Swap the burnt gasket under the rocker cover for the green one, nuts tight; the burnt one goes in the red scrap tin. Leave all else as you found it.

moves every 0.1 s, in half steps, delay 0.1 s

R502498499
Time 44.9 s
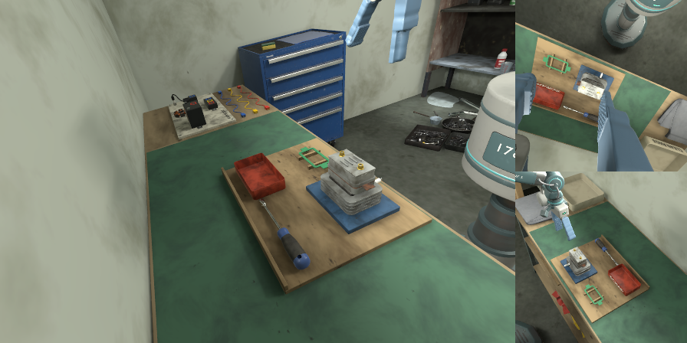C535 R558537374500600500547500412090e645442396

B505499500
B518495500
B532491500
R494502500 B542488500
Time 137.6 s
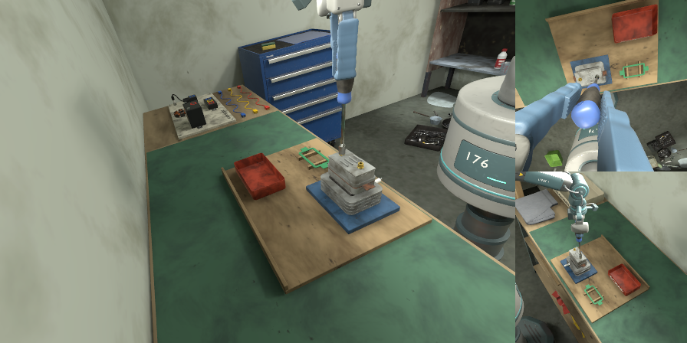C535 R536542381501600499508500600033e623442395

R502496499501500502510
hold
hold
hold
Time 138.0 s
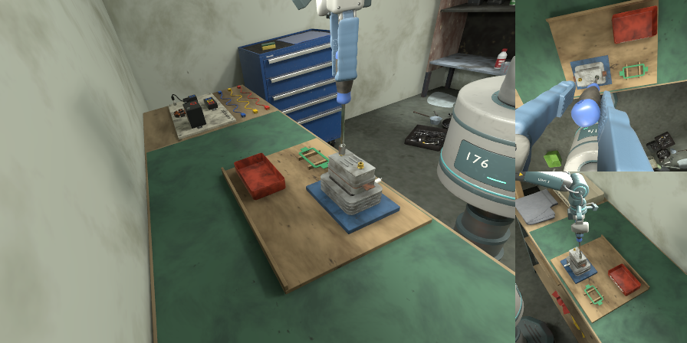C535 R536542382500600500508500600043e623442395

R504498499500504500500
R511498503500538500500
R519498507500582500500
R521496502500608500500
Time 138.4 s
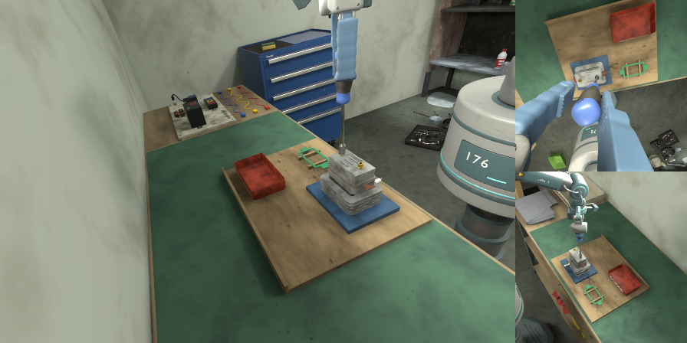C535 R537542382500600499527500596043e625441395

R521498494500614500500
R517498487502614499500
R516498483502614499500
R513498481500614500500
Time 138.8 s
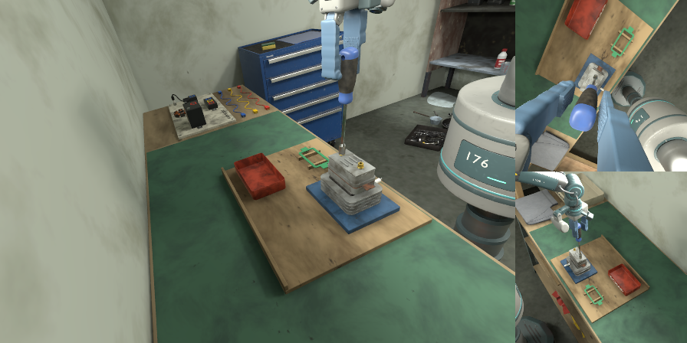C535 R541542381500600500590500543043e627440395

R509498481500614500500
R503498480500614500500
R498498480500612500500
R494498481500612500500
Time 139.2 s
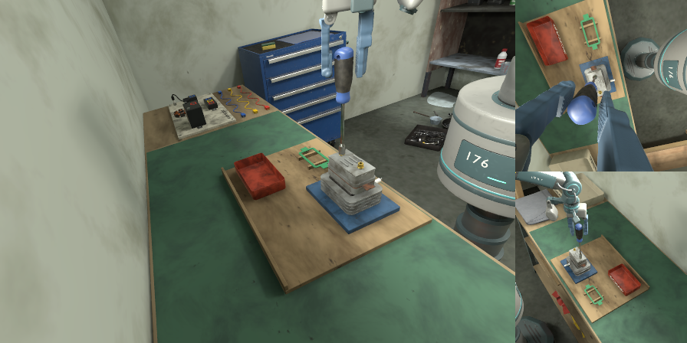C535 R542542376500600500592500461043e627441393

R491498484500614500500
R488498487501614502500
R486496489501614502500
R486496494501614502500
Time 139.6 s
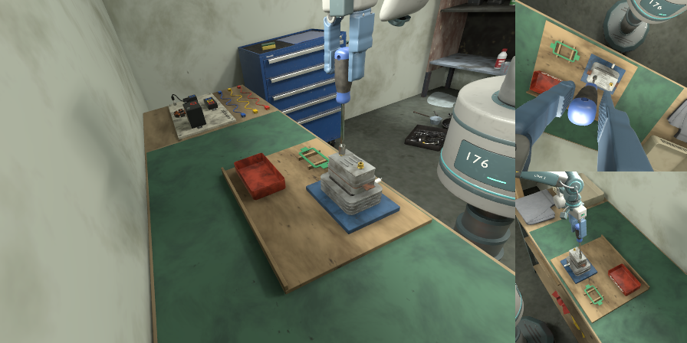C535 R539542373500600501532501405043e624442392

R483498499498614501500
R482498501498612501500
R483498507501612502500
R486498510502614501500
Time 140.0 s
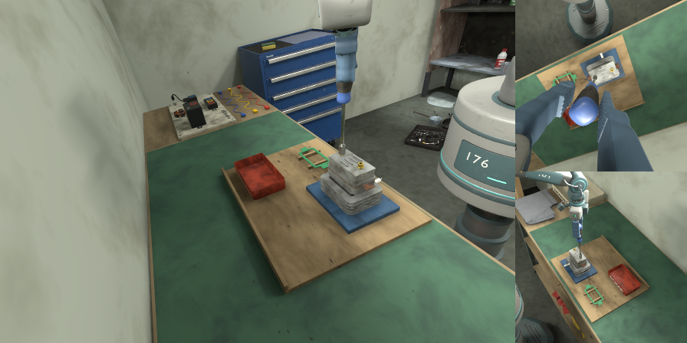C535 R535542373500600500450500413043e621443392

R489498514501614502500
R490498516501614502500
R493496519500614500500
R499498519500612500500
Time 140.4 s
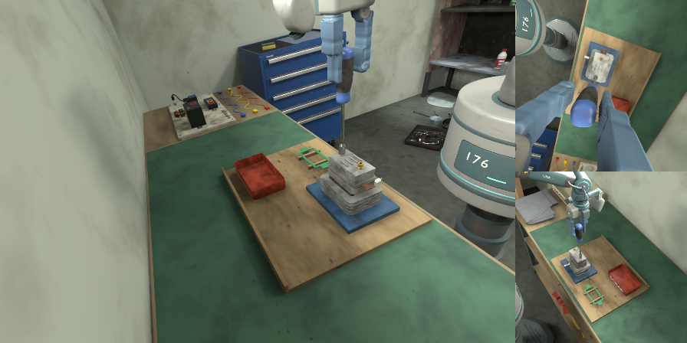C535 R532542376500600500402500481043e619444392

R504498520501612502500
R511498516501614502500
R516496510500610500500
R514496504502574499500
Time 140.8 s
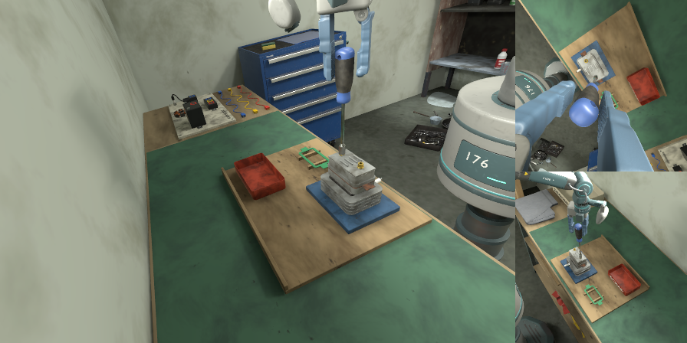C535 R533542380500600499421501561043e620443394

R509498502502530499500
hold
R502498499500500500500
R502496499500500500474
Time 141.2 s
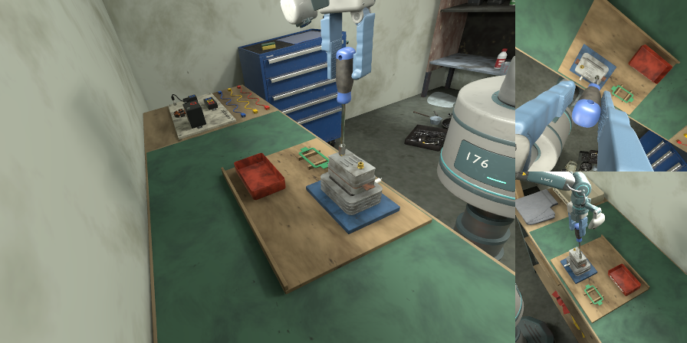C535 R534542380501600500437500578043e621443394

hold
hold
hold
R504498499500496500500
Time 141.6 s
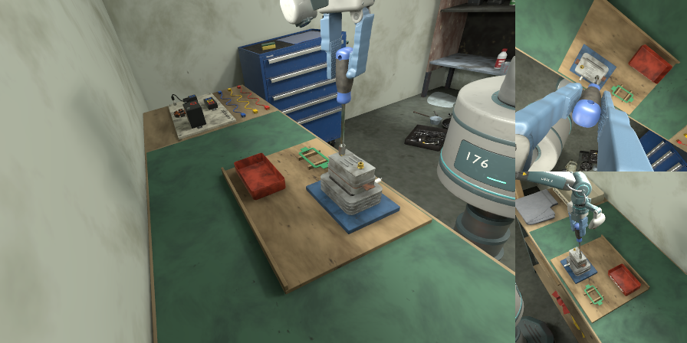C535 R534542380501600500437501578032e621443394

R501498496500462500500
R499498490500418500500
R500498485500392500500
R502498485500386500500
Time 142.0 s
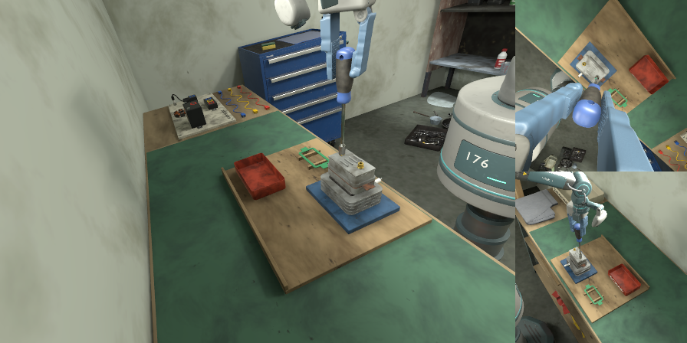C535 R533542379501600500411500546032e620443393

R504498484498386501500
R506498486498388499500
R511498486498388499500
R513498488498386501500
